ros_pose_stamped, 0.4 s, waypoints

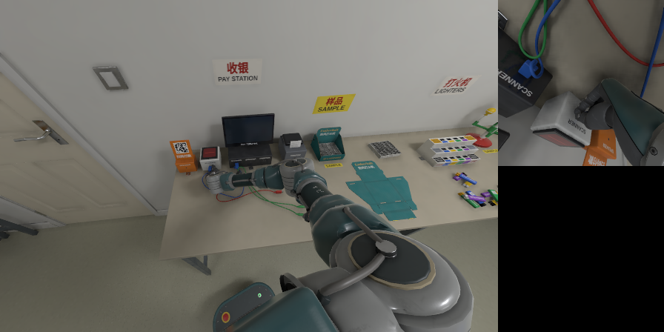R 688 -123 863, 99 -11 -8, -8 5 -100, 0, tips 12 45 124, 18 51 126, 7 43 71, -10 40 63, -21 39 57. Base. Head -27 51. Camera 122 -39 1541, 56 -29 -78, -45 -89 0
pose: {position: {x: 0.6885, y: -0.1233, z: 0.8634}, orientation: {x: -0.479, y: 0.559, z: -0.495, w: 0.461}}
gripper: {position: 0.0000}
thumb: {thumb_x: 0.0123, thumb_y: 0.0449, thumb_z: 0.1237}
index: {index_x: 0.0178, index_y: 0.0511, index_z: 0.1257}
middle: {middle_x: 0.0066, middle_y: 0.0431, middle_z: 0.0713}
ring: {ring_x: -0.0097, ring_y: 0.0400, ring_z: 0.0629}
little: {little_x: -0.0210, little_y: 0.0394, little_z: 0.0573}
base: {forward: 0.0000, left: 0.0000, turn_left: 0.000}
head: {pan: -0.471, tilt: 0.885}

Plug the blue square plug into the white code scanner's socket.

pose: {position: {x: 0.6859, y: -0.1201, z: 0.8636}, orientation: {x: -0.482, y: 0.556, z: -0.497, w: 0.460}}
gripper: {position: 0.0087}
thumb: {thumb_x: 0.0151, thumb_y: 0.0281, thumb_z: 0.1242}
index: {index_x: 0.0153, index_y: 0.0654, index_z: 0.1252}
middle: {middle_x: 0.0064, middle_y: 0.0431, middle_z: 0.0735}
ring: {ring_x: -0.0097, ring_y: 0.0400, ring_z: 0.0647}
little: {little_x: -0.0208, little_y: 0.0393, little_z: 0.0589}
base: {forward: -0.0004, left: -0.0002, turn_left: 0.000}
head: {pan: -0.467, tilt: 0.884}
